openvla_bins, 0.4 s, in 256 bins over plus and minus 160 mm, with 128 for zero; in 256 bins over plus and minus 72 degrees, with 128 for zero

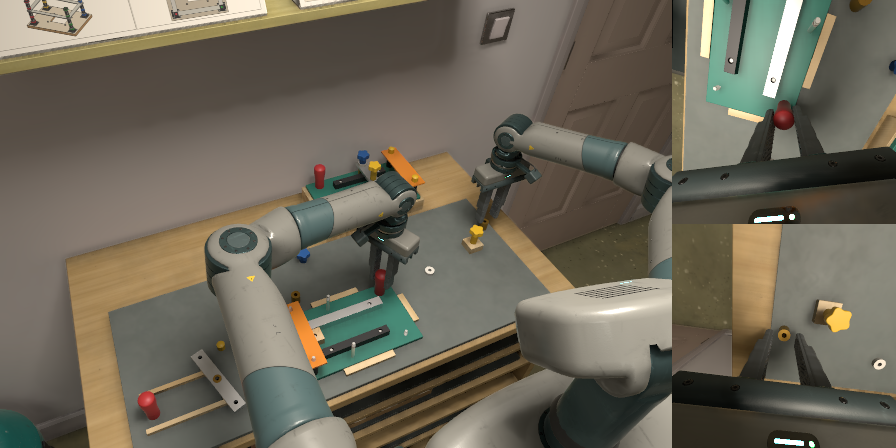R 392 -24 1361, -3 69 72, -91 28 -30, 35. L 103 123 1190, -3 69 72, -76 -48 44, 29. Base. Camera 1014, 3 -69 -72

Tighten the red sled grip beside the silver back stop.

128 128 128 128 128 128 70 128 128 128 130 85 83 88 128 128 128
